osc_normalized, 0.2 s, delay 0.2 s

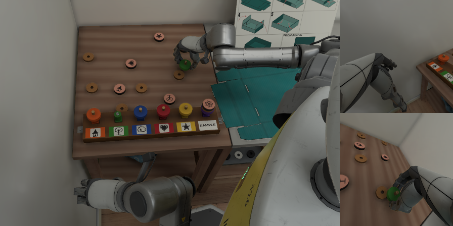R 452 -520 820, 1 -1 -100, 99 -16 1, 38, tips 14 21 134, 25 76 135, 7 76 135, -11 44 67. L 410 46 926, 19 -29 -94, -86 -51 -2, 104, tips 9 10 133, 25 -112 135, 6 -113 135, -11 -113 131. Base. Camera 202 209 1718, 19 -48 -86, -88 -47 7

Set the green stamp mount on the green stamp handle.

[0.063, 0.231, 0.055, -0.015, 0.001, 0.228, 0.55, 0.000, 0.000, 0.000, 0.000, 0.000, 0.000, 0.000, 0.000, 0.000, 0.000, 0.002, -0.012, 0.000, 0.000, 0.000, 0.000, 0.000, 0.000, -1.00, 0.000, 0.000, 0.000, 0.000, 0.000, 0.000, 0.000, 0.000, 0.000, 0.000, 0.000, 0.000, 0.000, 0.000, 0.000]
